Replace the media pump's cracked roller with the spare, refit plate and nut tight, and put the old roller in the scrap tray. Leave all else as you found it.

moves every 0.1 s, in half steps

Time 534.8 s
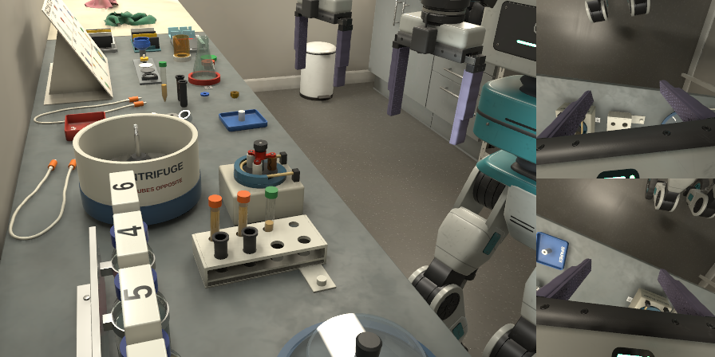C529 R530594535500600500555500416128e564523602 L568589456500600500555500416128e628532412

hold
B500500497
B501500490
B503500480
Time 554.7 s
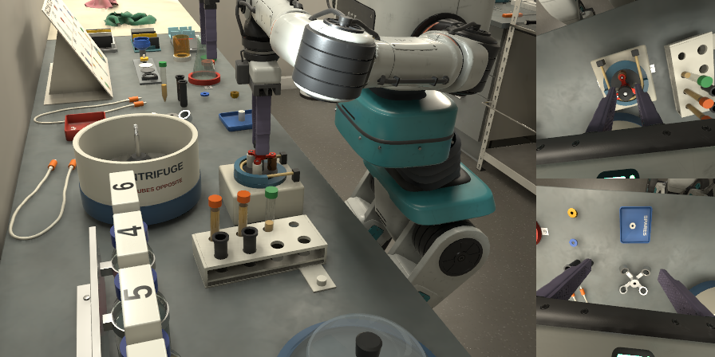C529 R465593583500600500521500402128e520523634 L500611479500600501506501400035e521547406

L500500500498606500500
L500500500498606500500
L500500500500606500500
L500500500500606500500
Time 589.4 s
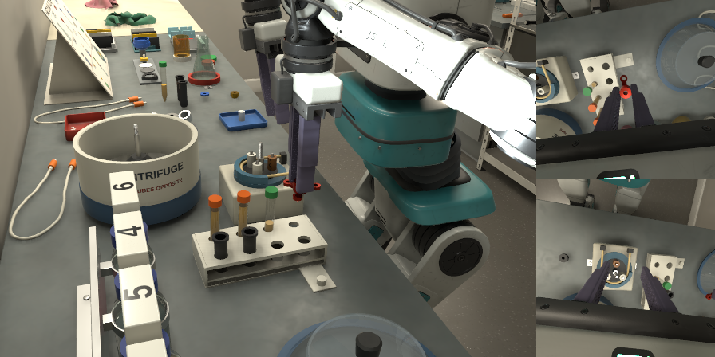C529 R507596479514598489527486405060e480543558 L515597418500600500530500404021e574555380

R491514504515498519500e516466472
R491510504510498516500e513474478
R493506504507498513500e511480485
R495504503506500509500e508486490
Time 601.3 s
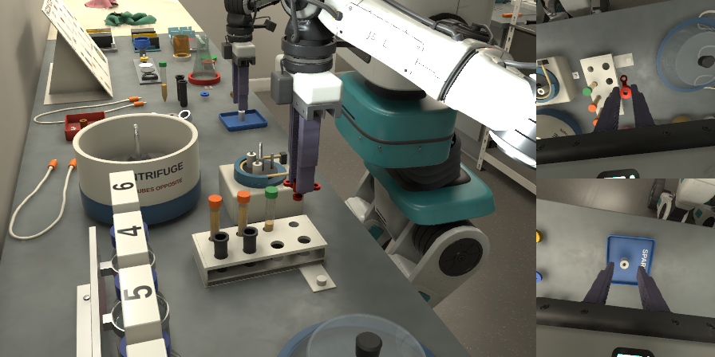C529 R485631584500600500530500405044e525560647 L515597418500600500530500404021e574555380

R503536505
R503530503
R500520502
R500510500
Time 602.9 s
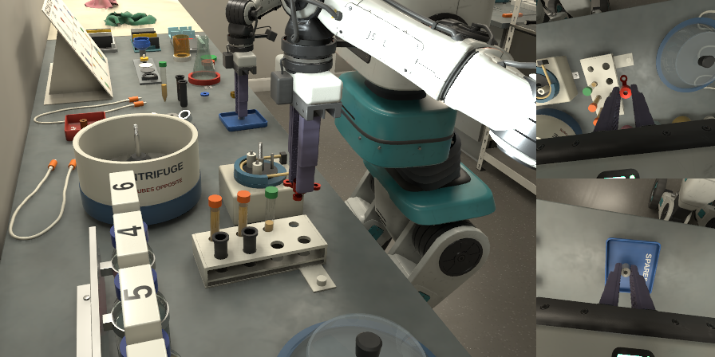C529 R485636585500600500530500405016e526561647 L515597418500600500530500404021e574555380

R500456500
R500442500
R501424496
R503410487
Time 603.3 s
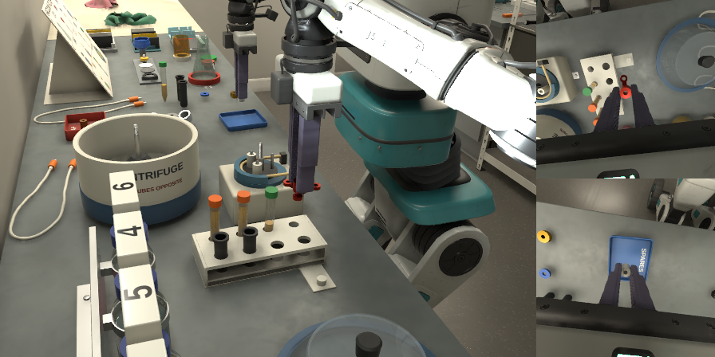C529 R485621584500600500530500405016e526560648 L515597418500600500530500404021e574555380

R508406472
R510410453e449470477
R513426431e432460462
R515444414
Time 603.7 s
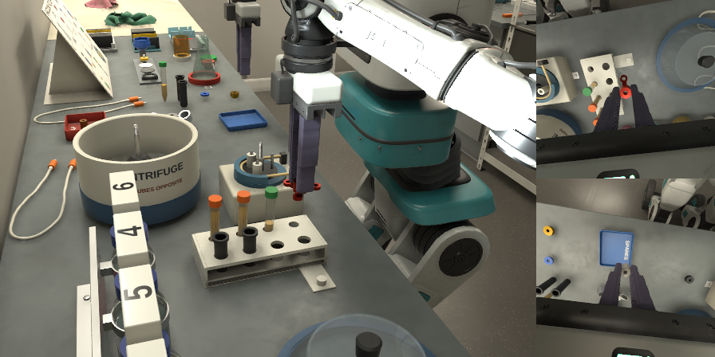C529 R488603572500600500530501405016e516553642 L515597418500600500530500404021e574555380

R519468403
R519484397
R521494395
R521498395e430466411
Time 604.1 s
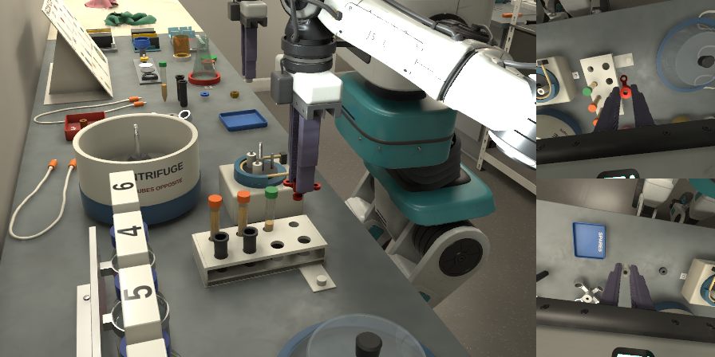C529 R492600550500600501530501405016e497546626 L515597418500600500530500404021e574555380

R521500395e439466405
R521502395e446474402
R519502395e455478395
R519500395e465478393
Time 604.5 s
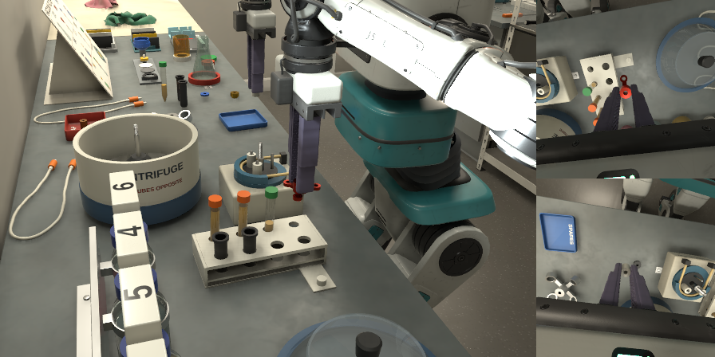C529 R496600527500600501530501405016e485539603 L515597418500600500530500404021e574555380

R521500395e475478393
R521500395
R519500395
R519502395
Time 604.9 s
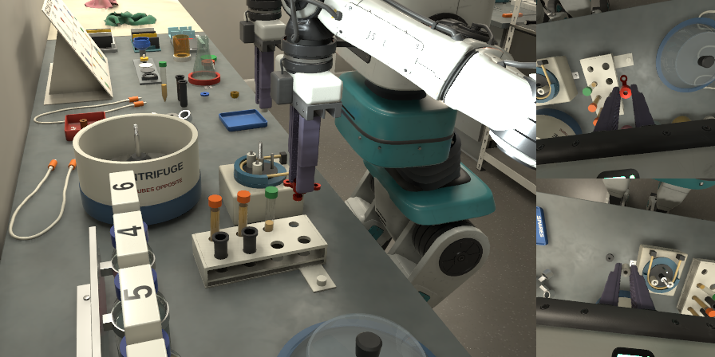C529 R501600504500600501530501405016e481535579 L515597418500600500530500404021e574554380

R519506395
R517512397
R513524413
R509532432
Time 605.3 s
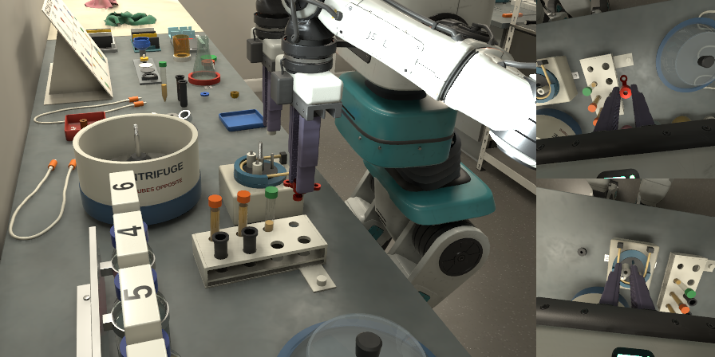C529 R505603485500600501530501405016e482536556 L515597418500600500530500404021e574554380

R504534462e507510468
R501530487
R498516500
R499508502
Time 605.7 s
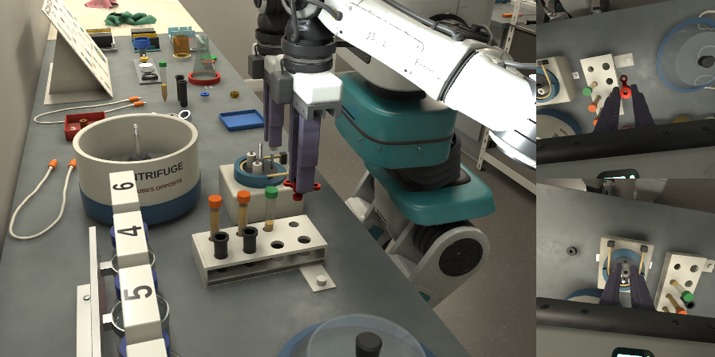C529 R505609480500600500530500405016e483538552 L515597418500600500530500404021e574555380

hold
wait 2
R500502500
R500504500
R500508500
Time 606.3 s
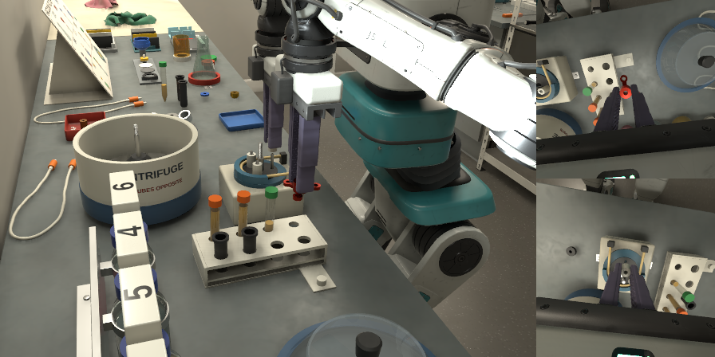C529 R505609480500600500530500405016e483539552 L515597418500600500530500404021e574555380

R500510500
R500512500
R500512500
R500512500
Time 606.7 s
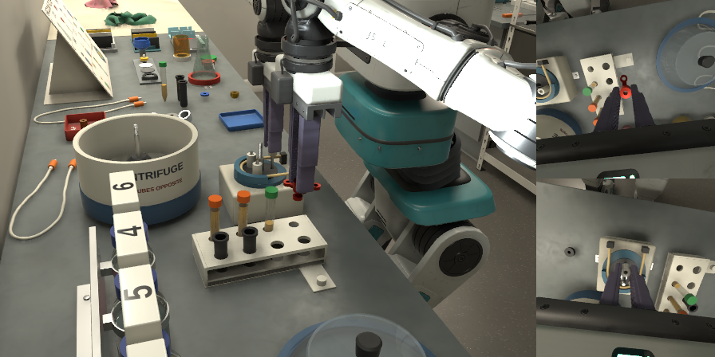C529 R505612480500600500530500405016e483540552 L515597418500600500530500404021e574555380

R500510500
R500510500
R500512500
R500512500
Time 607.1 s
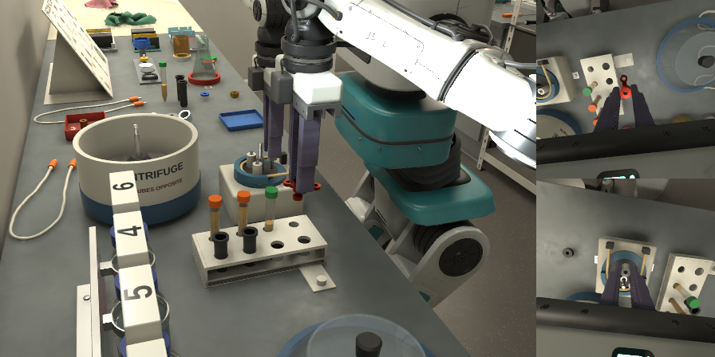C529 R505614480500600500530500405016e482541552 L515597418500600500530500404021e574555380

R500510500
R500510500
R500512500
R500512500
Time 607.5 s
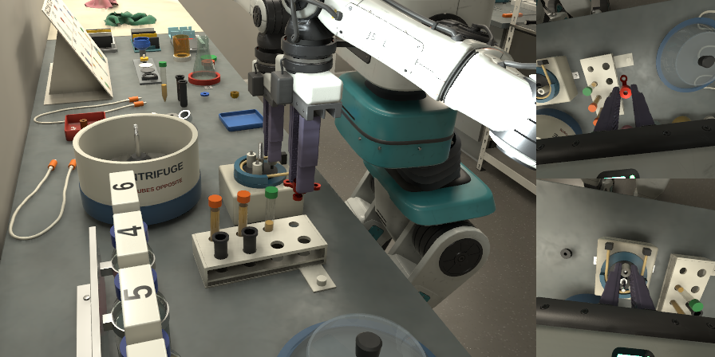C529 R505617480500600500530500405016e482542552 L515597418500600500530500404021e574555380

R500510500
R500510500
R500510500
R500506500
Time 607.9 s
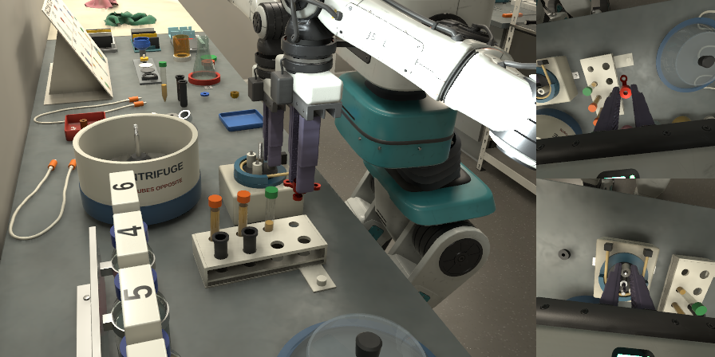C529 R505619480500600500530500405016e482543551 L515597418500600500530500404021e574555380

R500502500
hold
hold
R500502500500500500515
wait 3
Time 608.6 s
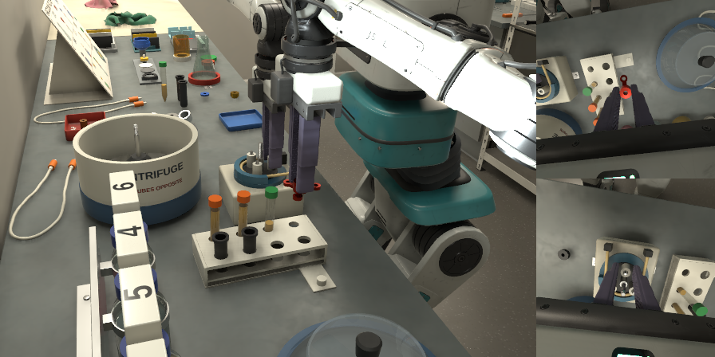C529 R505620480500600500530500405031e482544551 L515597418500600500530500404021e574555380

hold
hold
R500492500
R500478500
R498464500
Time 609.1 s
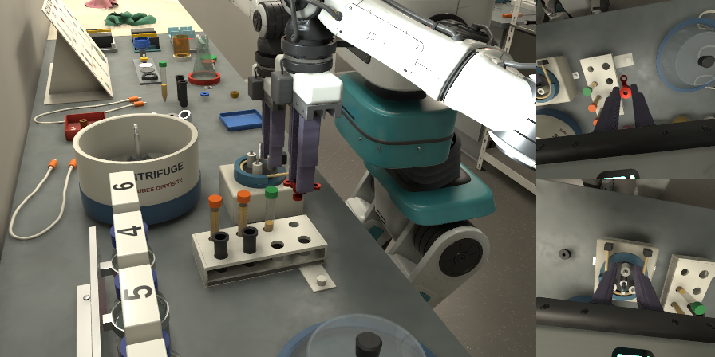C529 R505618480500600500530500405031e482543551 L515597418500600500530500404021e574555380

R498452500
R499444504
R496442511
R490450535 L498500509
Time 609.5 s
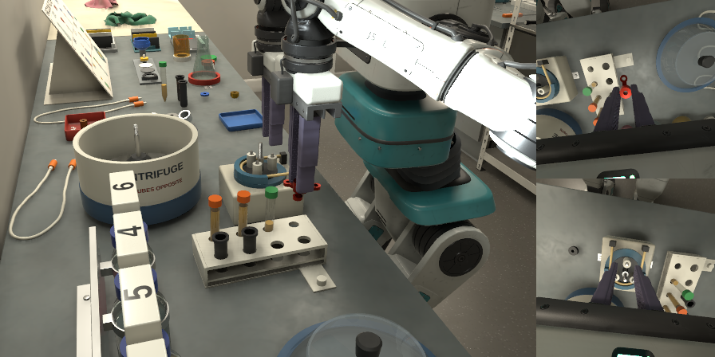C529 R505606481500600500530500405031e483537554 L515597418500600500530500404021e574555380

R481464568 L495500522
R474478592 L488500546
R470486601e491492603 L480498572
R471494603 L476498590
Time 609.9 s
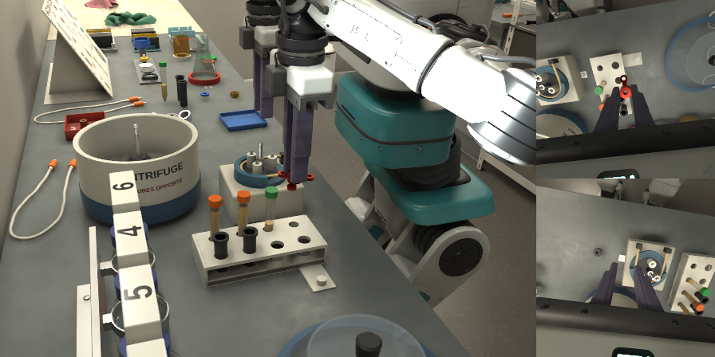C529 R500600499500600499530499405031e481535573 L512597427500600500530500405021e566553381

R473500603 L474500600e411472525
R473500603 L473500605e407470534
R471500603 L473500605e404472545
R471500603 L473500605e405476553
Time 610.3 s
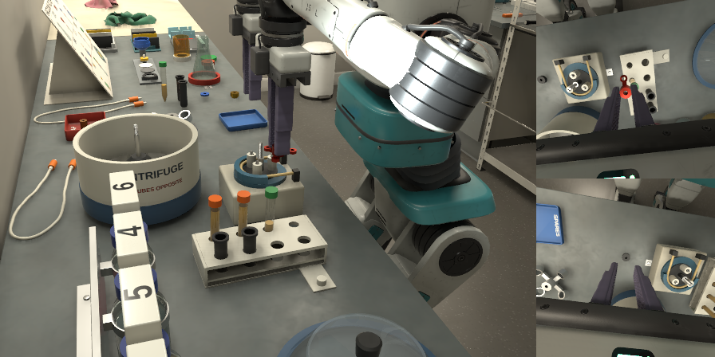C529 R494600519500600499530499405031e483538597 L507597447500600500530499404021e545546388

R471500603 L473502605e409478560
R471500603 L475508602e416480565
R470500601 L475514596
R473500603 L480516574
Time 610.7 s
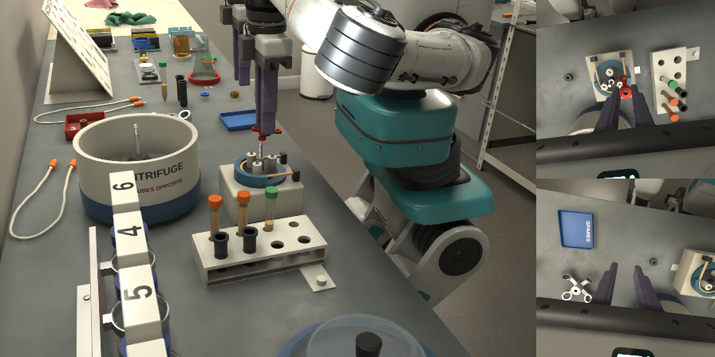C529 R488600542500600499530499405031e493543620 L502598470500600500530500404021e526542403

R473500603 L489518542
R472500599 L496516519
R472500593 L499510506
R477500577 L499504502
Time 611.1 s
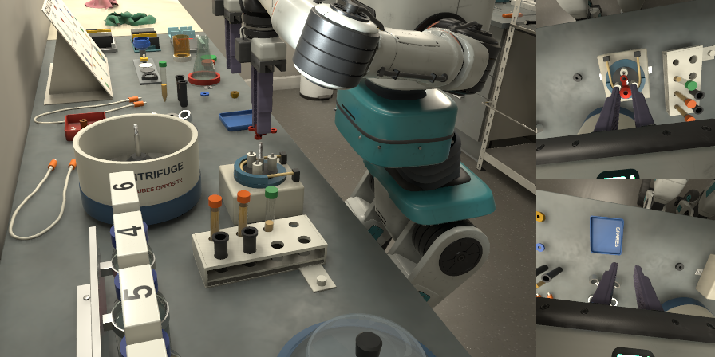C529 R481600567500600499530499405031e507550636 L500601479500600500530500404021e522543407

R486500553
R490500527
R496500509
hold
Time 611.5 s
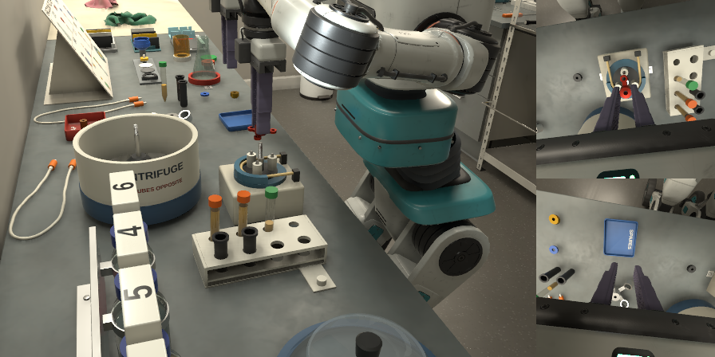C529 R479600574500600500530500405031e511552639 L499602479500600500530500404021e522543407

L500500500
hold
L500502500
L500506500
L500508500
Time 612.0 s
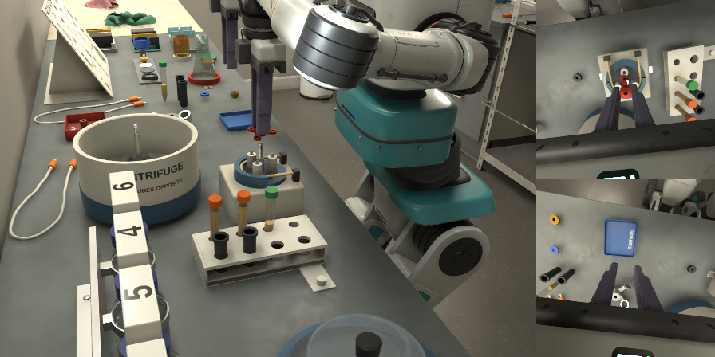C529 R479600574500600500530500405031e511552639 L499602479500600500530500404021e522543407

L500510500
L502512500
L502512500
L500510500
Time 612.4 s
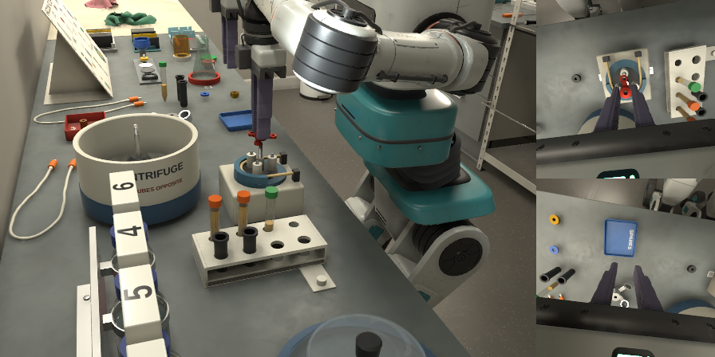C529 R479600574500600500530500405031e511552639 L500604479500600500530500404021e522545407

L500510500
L500512500
L500512500
L500510500
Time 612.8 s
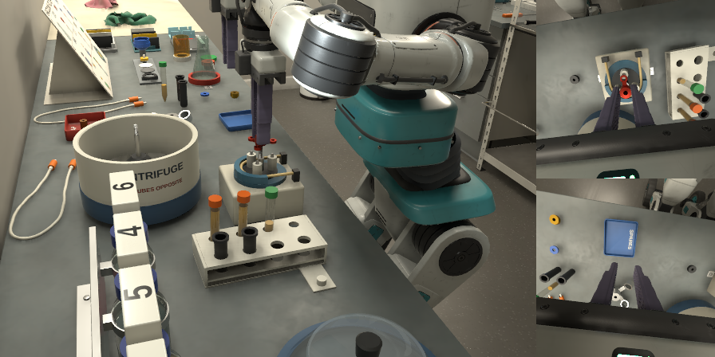C529 R479600574500600500530500405031e511552639 L500607479500600500530500404021e521546407

L500510500
L500510500
L500510500
L500512500
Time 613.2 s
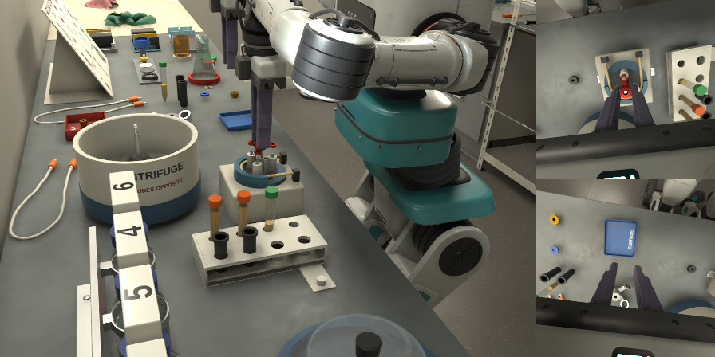C529 R479600574500600500530500405031e511552639 L500609479500600500530500404021e521547407

L500512500
L500510500
L500510500
L500512500
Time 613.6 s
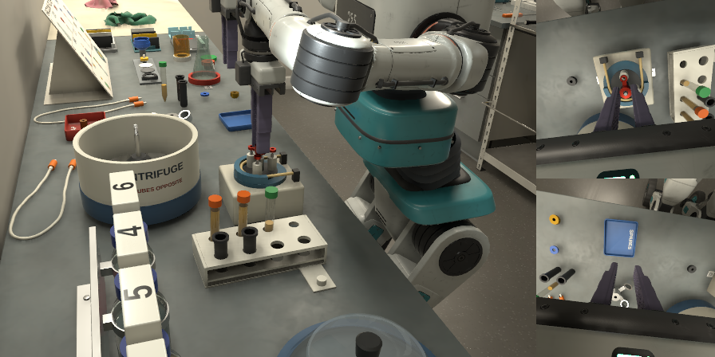C529 R479600574500600500530500405031e511552639 L500612479500600500530500404021e521548407

L500512500
L500510500
L500508500
L500506500
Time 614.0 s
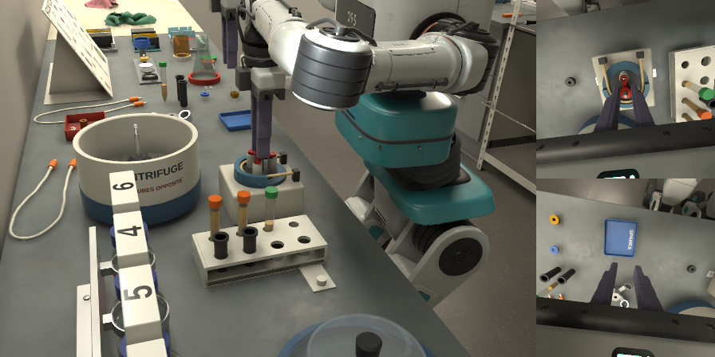C529 R479600574500600500530500405031e511552639 L500614479500600500530500404021e521550406

hold
hold
L500502500500500500514
hold
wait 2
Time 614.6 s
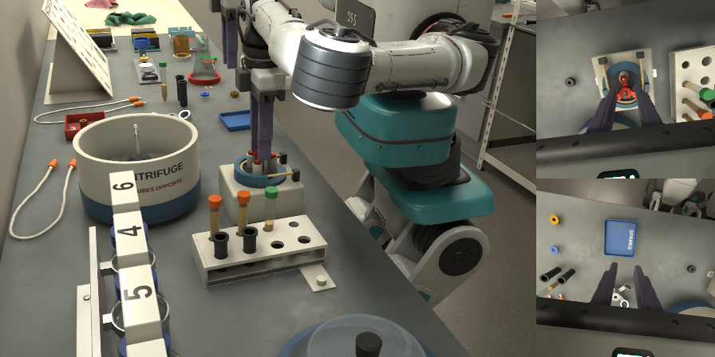C529 R479600574500600500530500405031e511552639 L500614479500600500530500404035e521550406

hold
hold
L500494500
L500482500
L498466500
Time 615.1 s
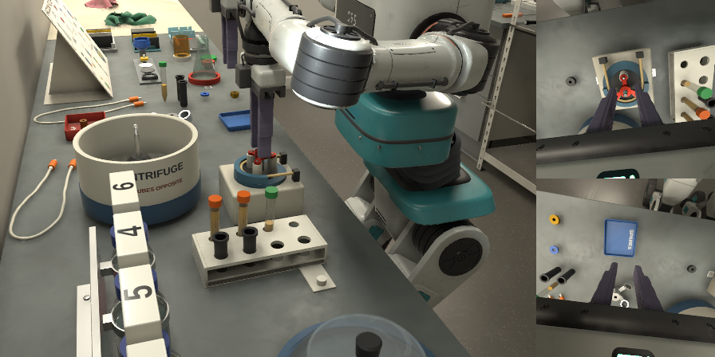C529 R479600574500600500530500405031e511552639 L500612479500600500530500404035e521549406

L499454502
L496450517500500500503
L490454543e475468543
L485466567498500500505e462468564
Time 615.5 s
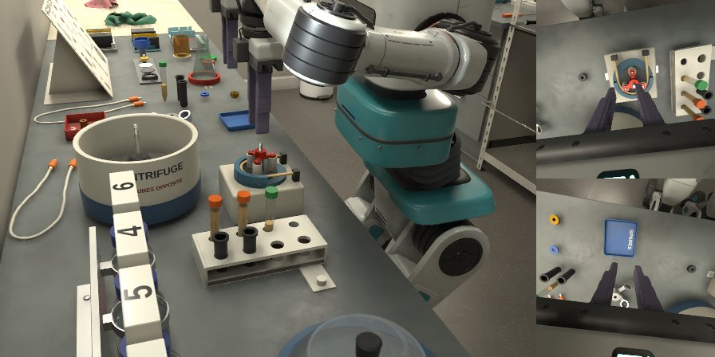C529 R479600574500600500530500405031e511552639 L498602483500600501530501404038e519543411

L479482587e455476580
Re504494501 L477498594e454486587
L477508594e459496590
R500500500 L479528587502500500504e467506579
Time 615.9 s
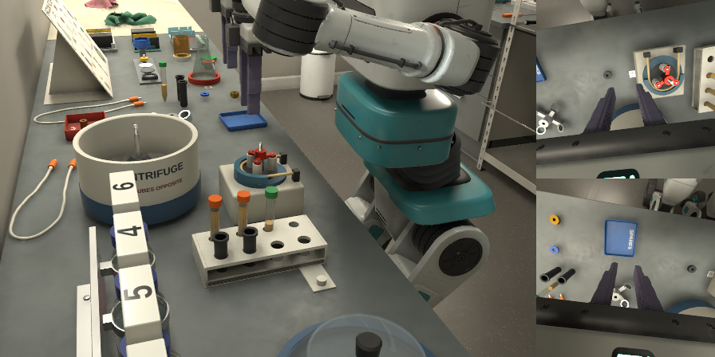C529 R479600574500600500530500405031e511551639 L493602505500600499530499404044e509540430

L482554574e472524566
L486576555e478538546
L490590537
L494594520
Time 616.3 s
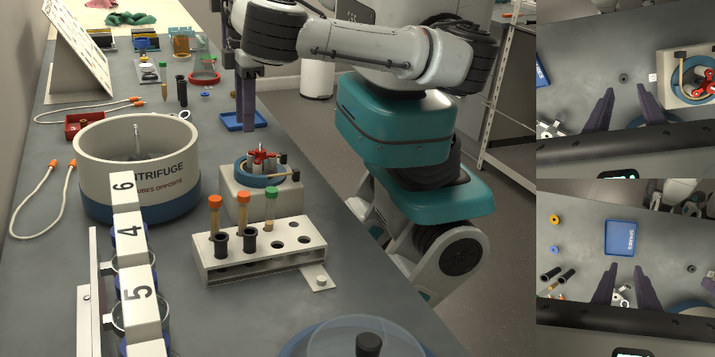C529 R479600574500600500530500405031e511551639 L491619516501600500529499404044e504547442

L498588509
L499572502
L500548500
L500526500
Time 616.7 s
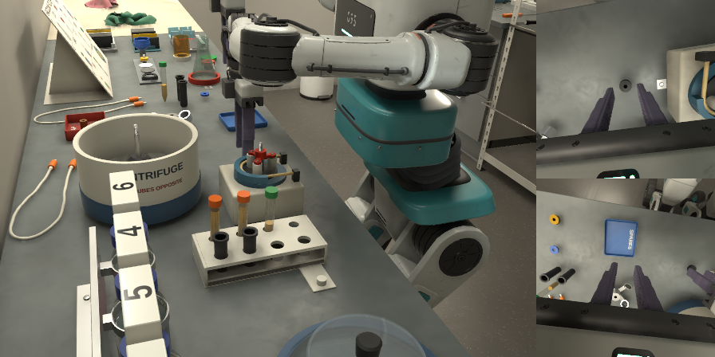C529 R479600574500600500530500405031e511551639 L490632517500600500530500404044e503555443

hold
hold
hold
L500508500500500500497
L500520500500500500496
